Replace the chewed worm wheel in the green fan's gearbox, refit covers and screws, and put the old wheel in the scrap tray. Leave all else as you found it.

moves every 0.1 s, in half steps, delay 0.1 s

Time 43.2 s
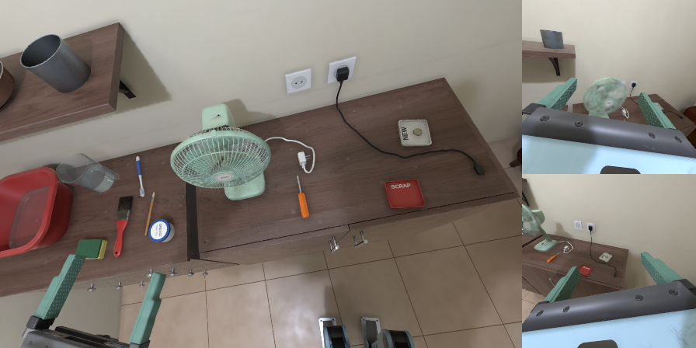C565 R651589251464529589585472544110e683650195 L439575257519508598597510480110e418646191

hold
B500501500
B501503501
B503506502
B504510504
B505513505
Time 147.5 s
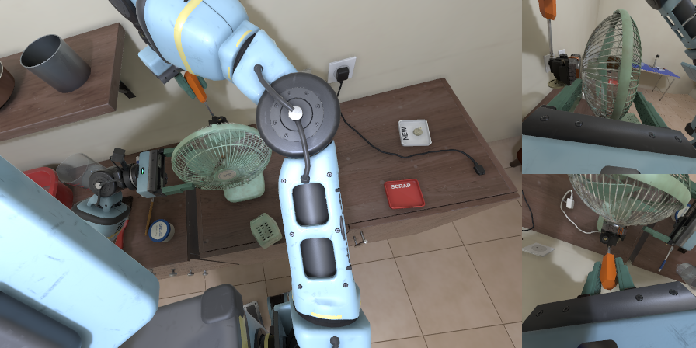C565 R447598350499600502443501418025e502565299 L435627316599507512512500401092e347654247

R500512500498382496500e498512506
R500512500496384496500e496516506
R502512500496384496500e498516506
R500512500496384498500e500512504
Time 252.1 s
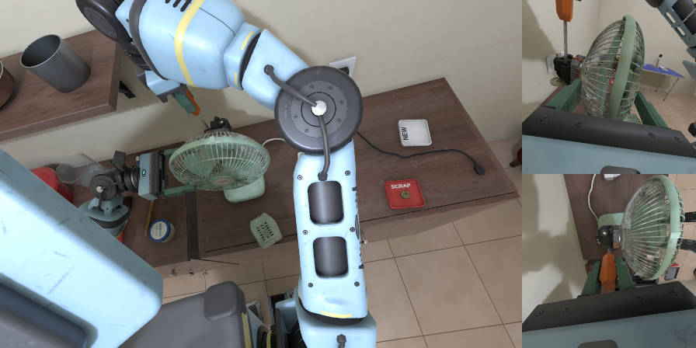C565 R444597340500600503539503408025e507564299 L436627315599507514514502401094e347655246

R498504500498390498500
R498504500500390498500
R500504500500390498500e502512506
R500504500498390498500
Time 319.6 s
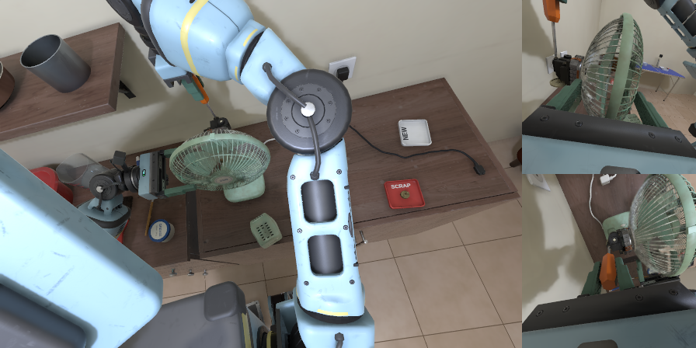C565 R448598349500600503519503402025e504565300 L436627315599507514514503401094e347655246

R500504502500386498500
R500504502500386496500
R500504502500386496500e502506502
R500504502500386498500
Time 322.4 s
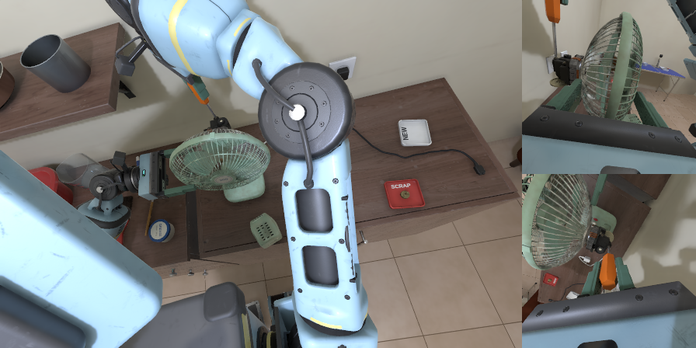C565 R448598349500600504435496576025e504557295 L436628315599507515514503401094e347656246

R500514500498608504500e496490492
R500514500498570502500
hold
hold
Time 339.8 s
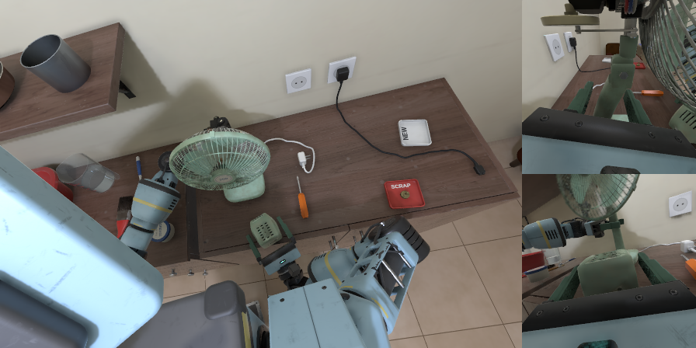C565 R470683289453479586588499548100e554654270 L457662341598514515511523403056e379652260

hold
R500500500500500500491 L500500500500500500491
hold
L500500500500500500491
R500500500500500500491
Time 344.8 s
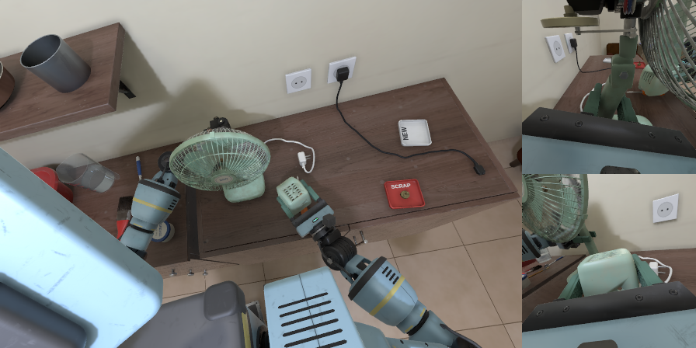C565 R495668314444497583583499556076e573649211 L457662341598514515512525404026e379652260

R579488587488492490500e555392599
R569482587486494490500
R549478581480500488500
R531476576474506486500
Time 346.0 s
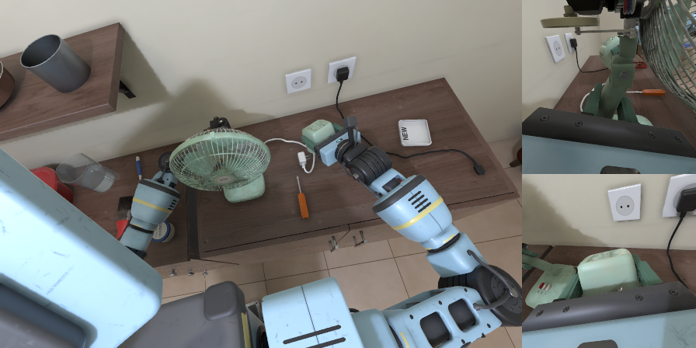C565 R514656354452543577586503551076e578638245 L457662341598514515512525404026e378652260

R486474536480510488500
R487472538480510488500e465506572
R484472536478510488500
R476470536476512488500
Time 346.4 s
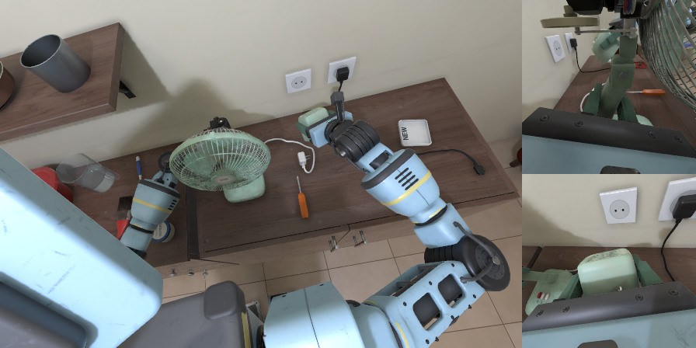C565 R512651362463559572590503544076e573637259 L457662341598514516512525404026e378652260

R470470534474512486500
R466470530472512484500
R460466529472514484500
R436462527466516486500
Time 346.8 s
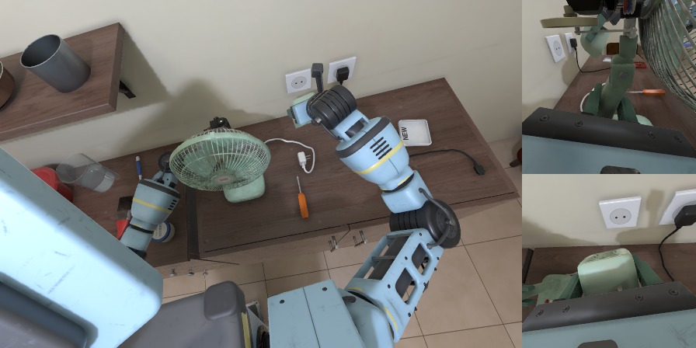C565 R506645369476575561594501535076e560636279 L457662341598514516512525404026e378652260

R410460521458516489500
R394462507456514489500e373430592
R390466495460514489500e389410571
R394474491466512490500e403408549
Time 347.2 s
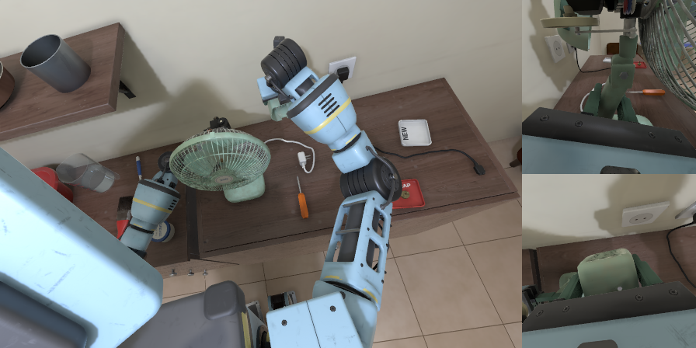C565 R488637373490592537597501523076e534626300 L457662341598514515512525404026e378652260

R402480491474510494500e412418533
R412486491486506496500e430440519
R420494491e446466509
R422498489
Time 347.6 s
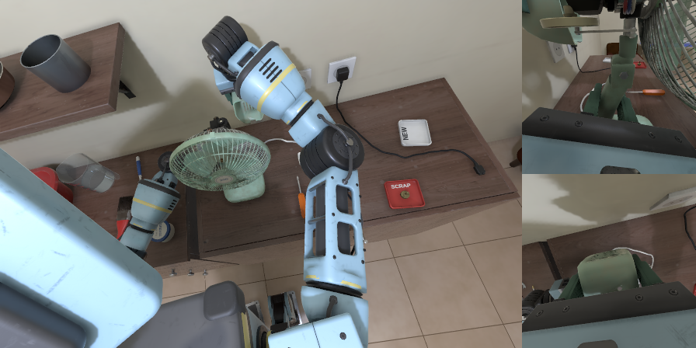C565 R466633371498598519599499516076e515608308 L457662341598514515512525404026e378652260

R424498489
R432500483
R448500477
R474500468e502502500
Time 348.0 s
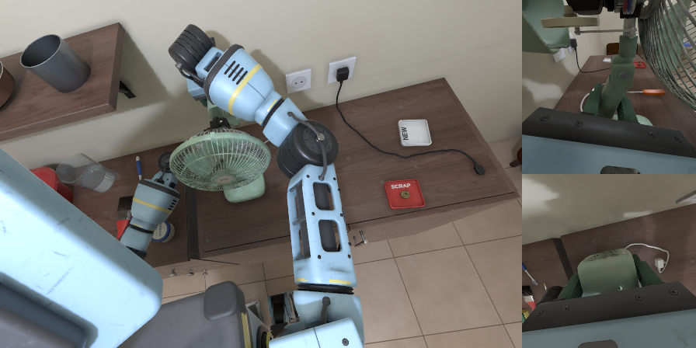C565 R449632368498598519599499516076e503605309 L457662341598514515512525404026e378652260

R495500462500500502500e530498500
R508498464e538492499
R508498468e534488500
R506502470e530488500
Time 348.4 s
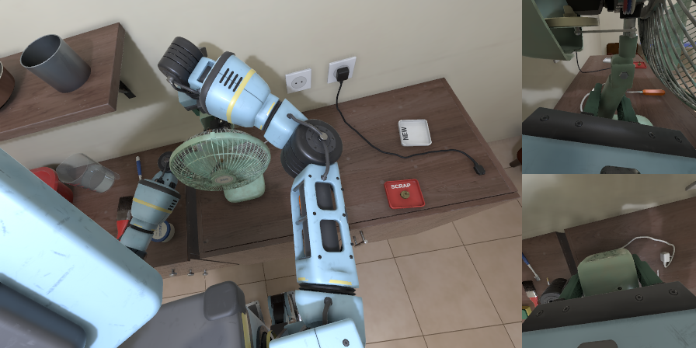C565 R446632360497598520599500516076e507605309 L457662341598514516512525404026e378652260

R506500472e528486498
R504498482e516488498
hold
R500500500
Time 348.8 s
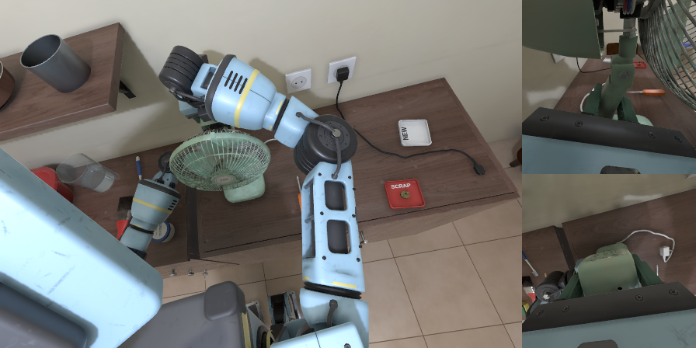C565 R447632355497598519599500516076e513602308 L457662341598514516512525404026e378652260

hold
hold
R502498490 L500500500
R504498482502500500500
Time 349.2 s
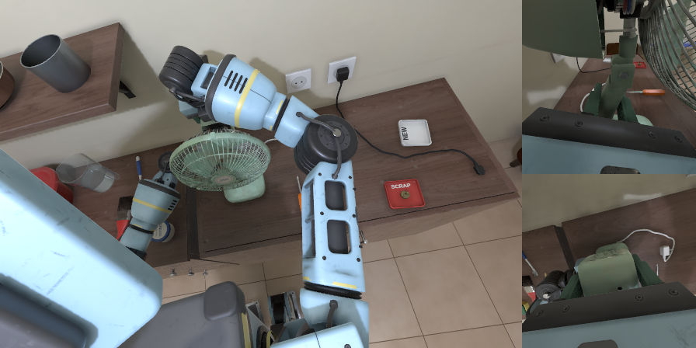C565 R447632354497598519599500516076e513602308 L457662341598514516512525404026e378652260

R504498484
R502498488e508492500
R502500490e510486500
R502500490e510488498
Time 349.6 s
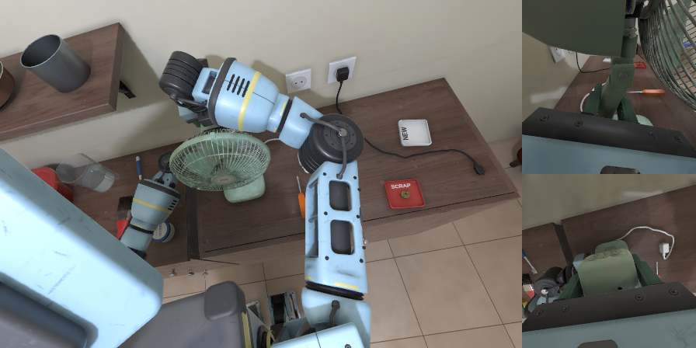C565 R448632351497598520599500516076e516601308 L457662341598514515512525404026e378652260

R502500490e504494500 L498500504
R500500490e504498500 L498500506
R500500490 L498500508
R500500490 L498500512
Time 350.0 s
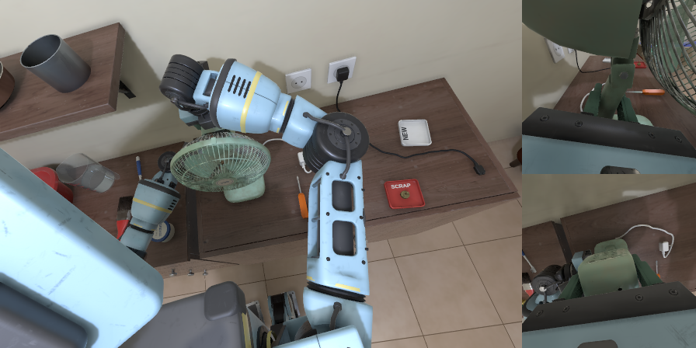C565 R448632349497598520599500516076e517600308 L457662341598514515511525404026e378652260

R500502490 L498500514
R502502488 L498500514
L498500516
hold
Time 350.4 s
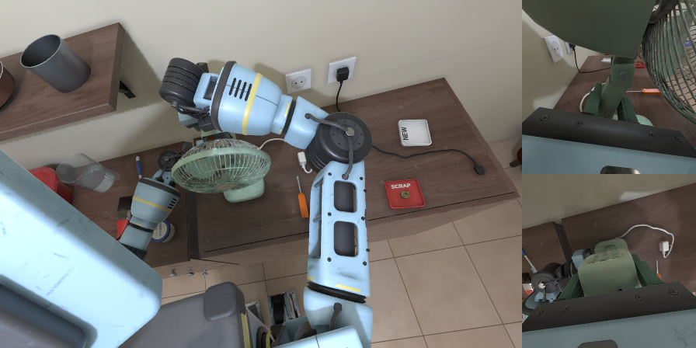C565 R448631348496597522599500515076e518600308 L457662341598514514510525404026e379651261

hold
R498506502 L498500510
R498506508 L500500506
R498504512 L500500502
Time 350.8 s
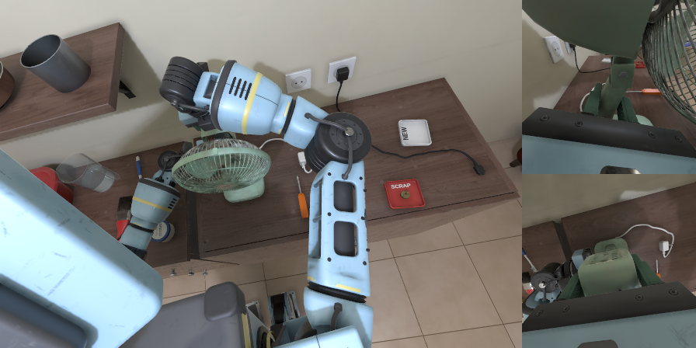C565 R448631348497598520599500516076e518600308 L457662341598514514510525404026e379651261

R498502512 L500500498
R498500508
L500500498
R500498502500502500500
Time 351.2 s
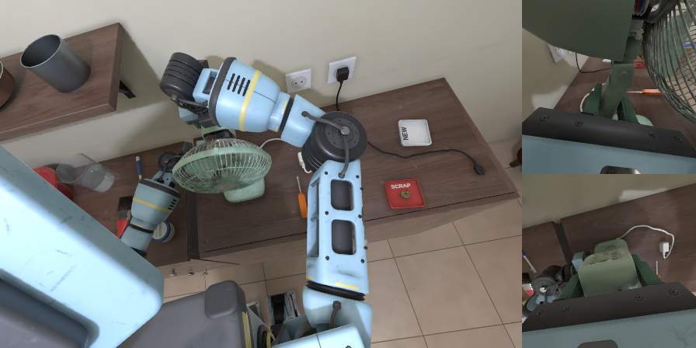C565 R448632350497598519599500516076e516600308 L457662341598514515511525404026e378652260

R500498502 L500500496
hold
hold
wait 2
R502494496508500502500 L500500500
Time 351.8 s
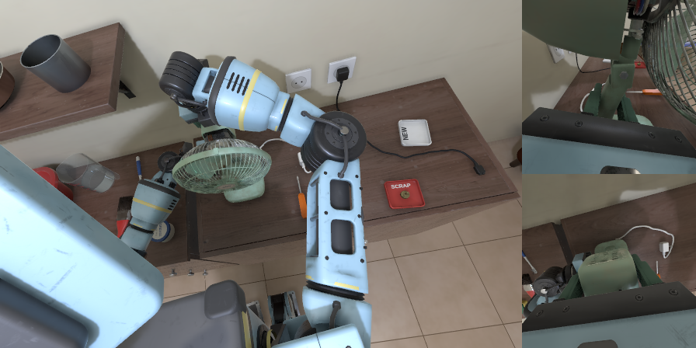C565 R448632351497598519599500515076e516600308 L457662341598514515511525404026e378652260

R502488492514500502500
R504492490510500502500
R502498490504500500500 L500500502
R502502490
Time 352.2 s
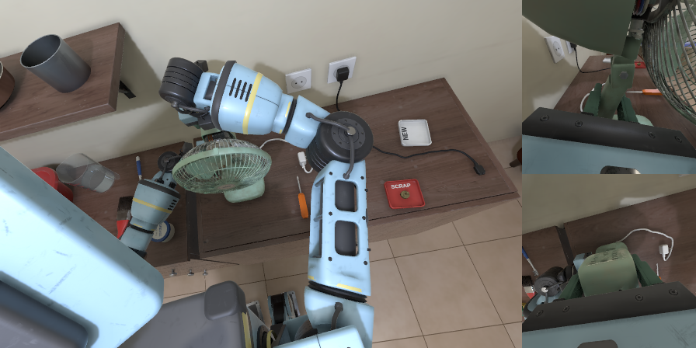C565 R448630349496596526599500515076e519600308 L457662341598514515511525404026e378652260

R502502490
R502502492
hold
hold
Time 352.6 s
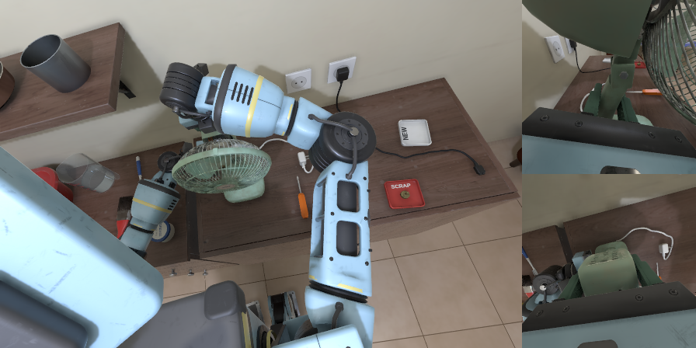C565 R449630348496596527599500515076e520600307 L457662341598514515511525404026e378652260

R500500494
R498502494
hold
R498504492 L500500504
hold
R500506490 L500500506
R500508490
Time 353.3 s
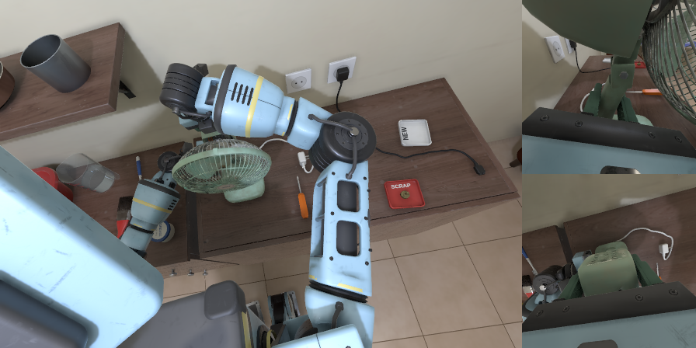C565 R449630348496596527599500515076e520600307 L457662341598514515511526404026e378652260

hold
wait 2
R500504494 L500500504
R500500498 L500500502
R500500500
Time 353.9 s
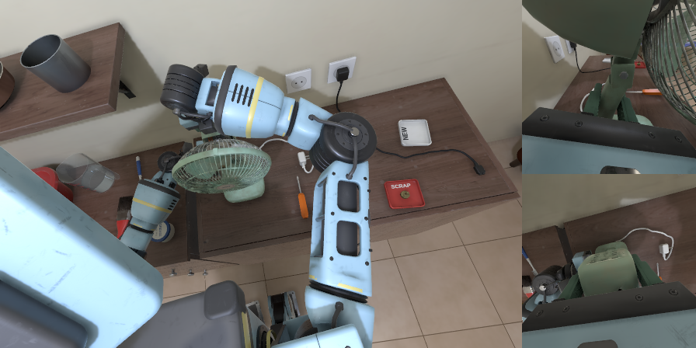C565 R449631348496596528599500515076e520600307 L457662341598514515511525404026e378652260

R500500502 L500500500
hold
R498498504
hold
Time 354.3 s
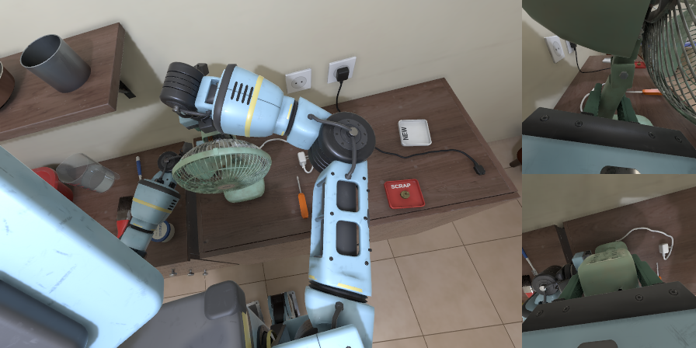C565 R449631348496596526599500515076e519600307 L457662341598514515511525404026e378652260

hold
hold
R500500498
R500500494 L500500502
R500500494
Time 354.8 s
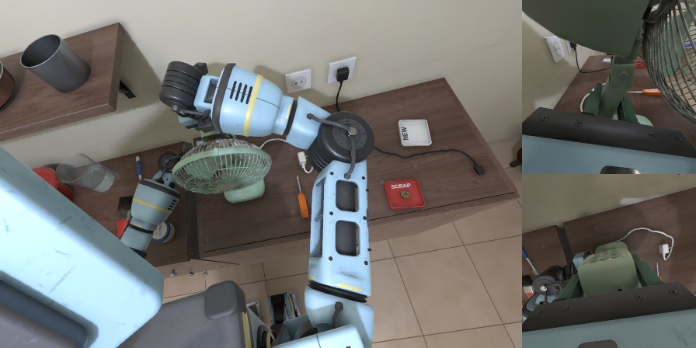C565 R448630348496596527599500515076e519600308 L457662341598514515511525404026e378652260

R500500494
R500504492 L500500504
R500506490496500500500 L500500506492500498500
R500508488 L500500508490500498500
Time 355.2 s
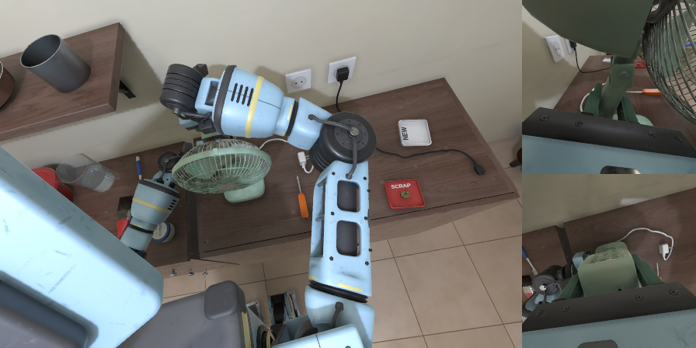C565 R449630347496596528599500515076e520600307 L457662341598514515511526404026e378652260

R500510486 L498500510488500498500
R500512482494500498500 L498500514
R500514480 L496500516486498498500
R500514480492498498500
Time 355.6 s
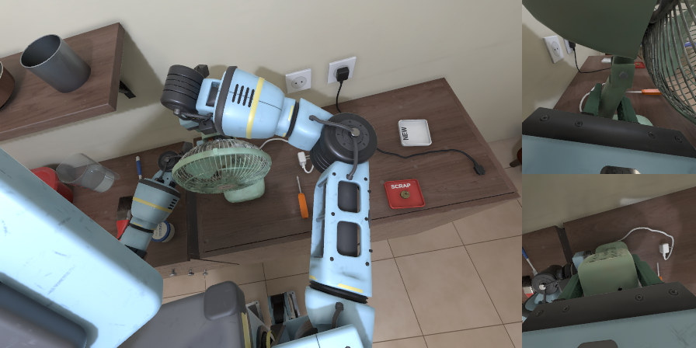C565 R449631347496596528599500514076e520601307 L457662341598514514510525404026e379651260

hold
hold
R498512486 L496500512490496498500
R498508492492498498500 L498500510492496500500
R498504496 L498500506494496500500
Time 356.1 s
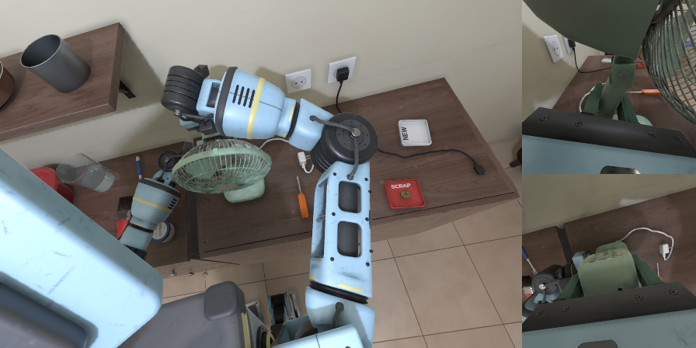C565 R449631347496596528599500515076e520601307 L457662341598513514510525404026e379651260

R498500500496500500500 L498500502
R496498504 L500500502496496500500
R496498504 L500500500
R496500506 L500500498
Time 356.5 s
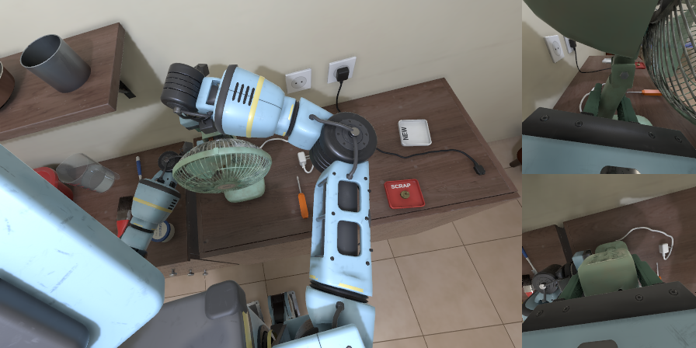C565 R449630348496596527599500515076e520600307 L457662341598513515511524404026e378652260

R496500506
hold
hold
R498506506498502500500
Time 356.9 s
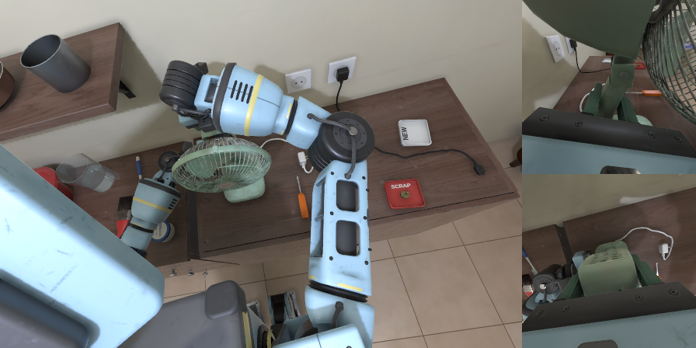C565 R449630348496597526599500515076e519600308 L457661341598513515511524404026e379652260

R498510508492502500500 L500502498
R498510510492500500500
R496510508494500498500
R496510508494502498500
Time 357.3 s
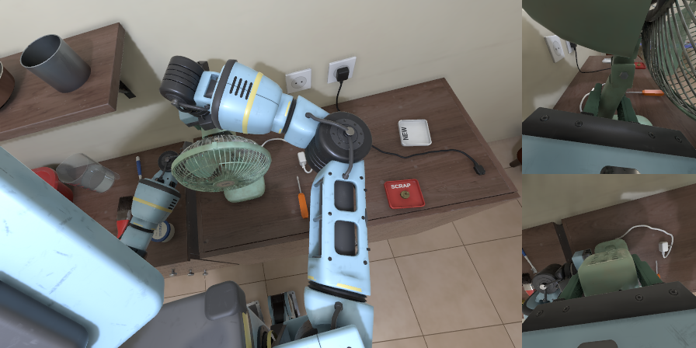C565 R449631349497598521599500516076e517600308 L457662341598513515511524404026e379651260

R496510508492502500500
R498510508494502500500
R496510508494502500500
R496510508494500498500
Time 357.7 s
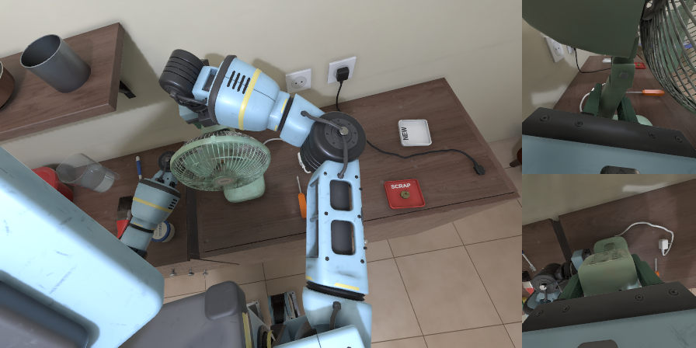C565 R449632350498599516599500515076e515600308 L457662341598513515511524404026e379651260

R496510508494500498500
hold
R498506504500502500500
hold
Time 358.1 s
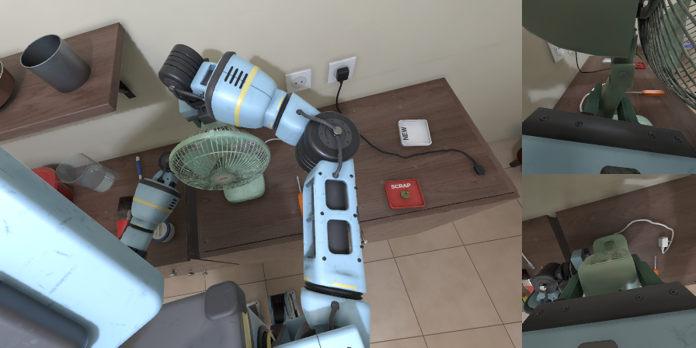C565 R448632350498599511599500516076e513600308 L457662341598513515511524404026e379652260

hold
R498504502
R498500500
R498498502
R498496506 L498502496498500500500
R498494508502500500500 L500504494
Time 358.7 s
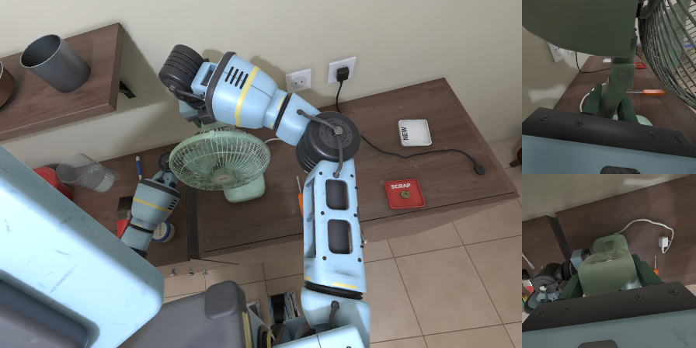C565 R448632350498599511599500515076e513600308 L457662341598513515511525404026e378652260

R498492510504500500500 L500506492500500502500
R498490508
hold
hold
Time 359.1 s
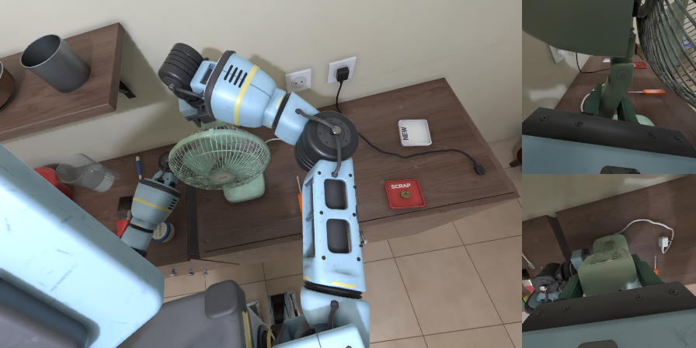C565 R448632351499599510599500515076e513600308 L457661341598513515511526404026e378652260

R498496504506500502529 L500504494496500500540
R498500502 L500502498494500500540
R498504498502500500500 L498500502494498500537
R500498500
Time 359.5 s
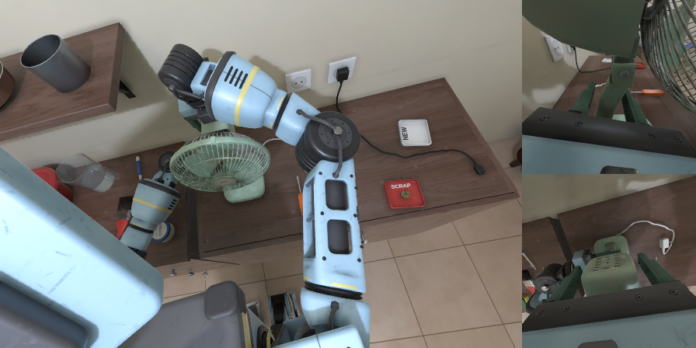C565 R448632351498599512599500515104e513600308 L457662341598513515511524403055e378652260

R500466506e496464498 L500500500
R500432510e490438496 L494498498
R508418510502500500500e496432492 L462494495
R522426510506498500500e512442490 L428492489
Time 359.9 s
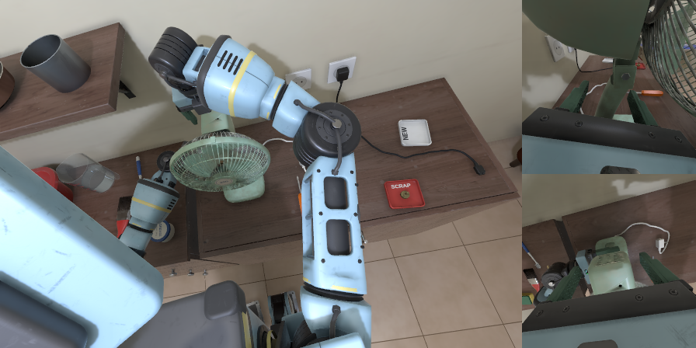C565 R449620352498599512599500515105e512590307 L454661341598514515511523403070e376652259

R554440511516492504500 L410486483498496500500
R584460509526484508500 L410484475496490500500
R598472507530484510500 L414486465490480502500
R594476505528484510500 L415482457484472502500
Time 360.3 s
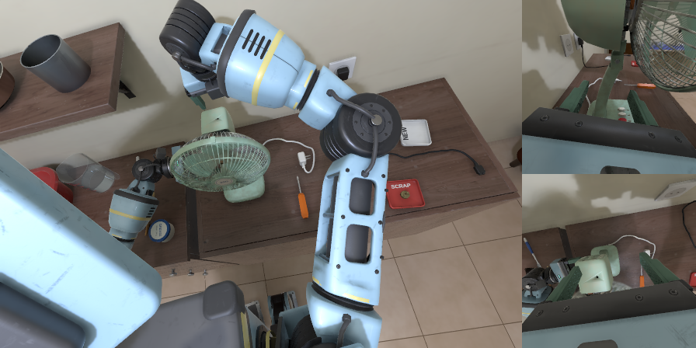C565 R462611354493596526597501523105e524586305 L436659337597515520517520404070e363656253

R592482503528484508500 L409482451482466502500e405524415
R596486499530482508500 L405480447480464500500e403512411
R600490487532484510500 L403478443480464500500e401496411
R600498475532488512500 L405478443480464502500e407482411
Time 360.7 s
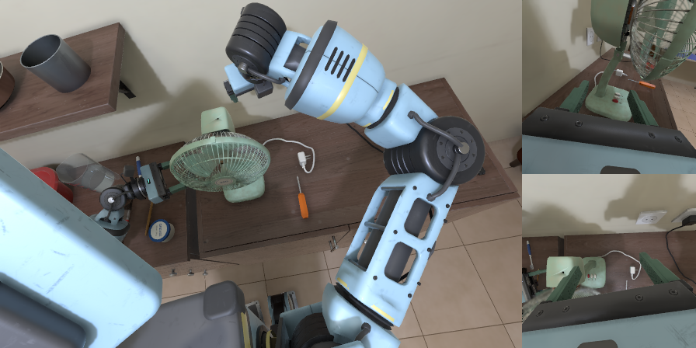C565 R483607354482587546593501536105e550590295 L416655326588521543542507410070e342661235

R593508461528492512500 L435482459486474500500e439480439
R585518449526496510500 L474492484
R579528443524500510500 L498500500
R573532437522500512500
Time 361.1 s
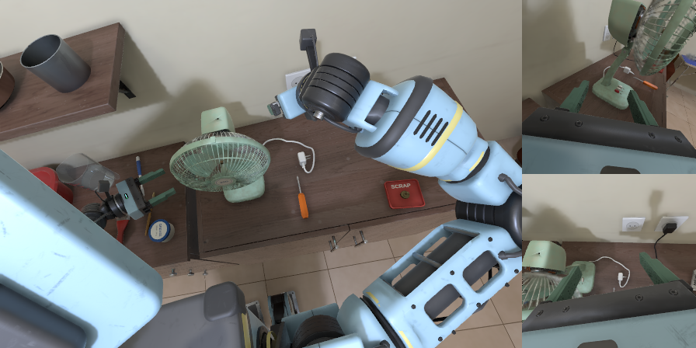C565 R503609344473573563592499540105e574597273 L404652319580526554556500417070e328658222

R569532431522500512500
R567532427522500510500
R547522449516500508500
R520510480 L500500500
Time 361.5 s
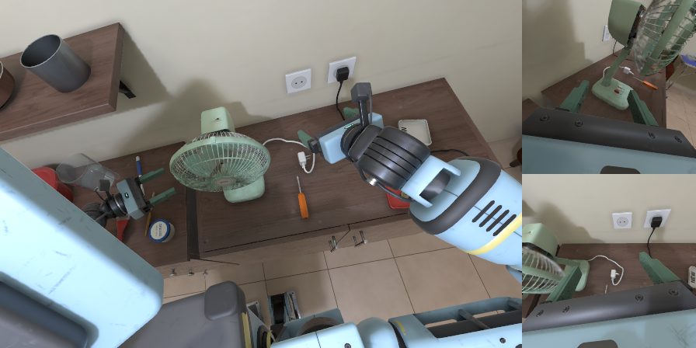C565 R518616330468559574592500540105e587600239 L405652319581525553555500417070e328658222

R504504500500500500500
hold
hold
hold
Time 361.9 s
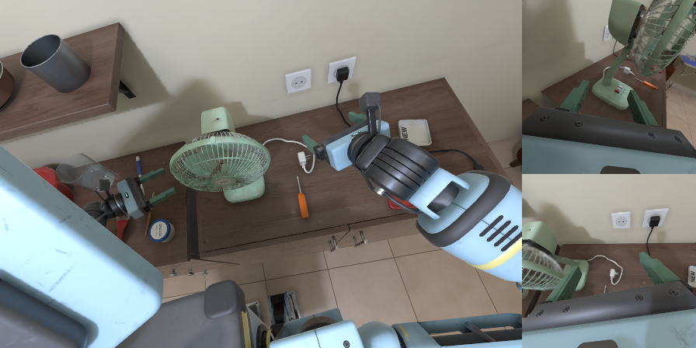C565 R518617329467557575592500540105e588599232 L404652319581525553555500417070e328658222

hold
hold
R500500500
hold
L500500498
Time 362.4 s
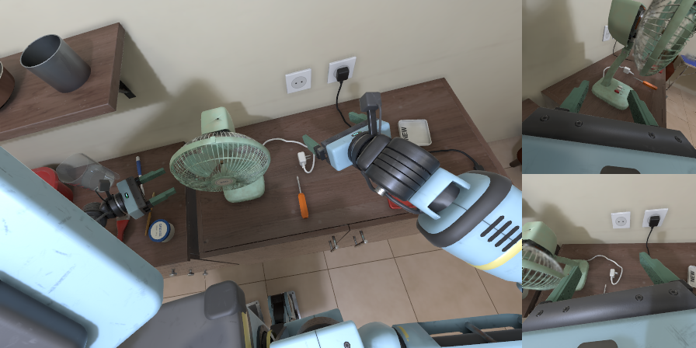C565 R519617329467557575592500540105e588599233 L405652319581525553555500417070e328658222

hold
hold
hold
hold
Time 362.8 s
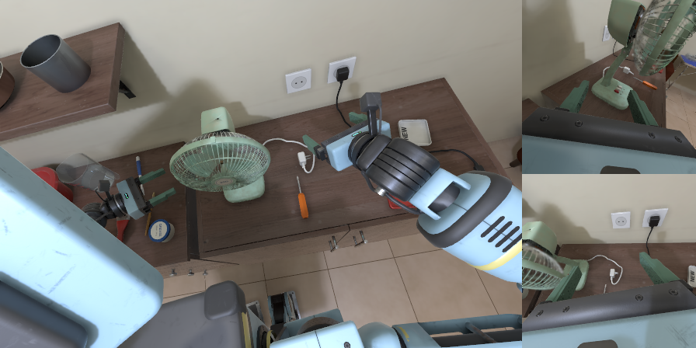C565 R519617329467557575592500540105e588599232 L405652318581525553555500417070e328658222

hold
hold
hold
hold
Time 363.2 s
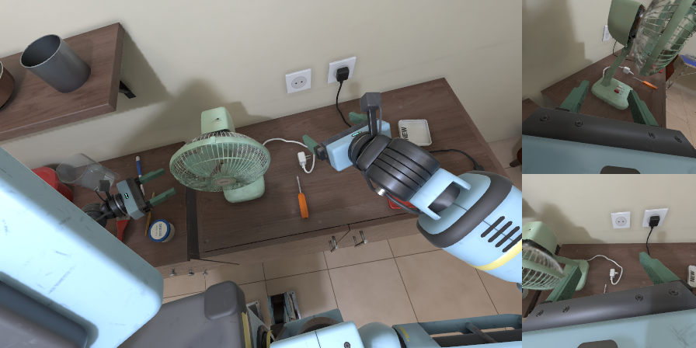C565 R519617329467557575592500540105e588599232 L405652318581525553555500417070e328658222

done
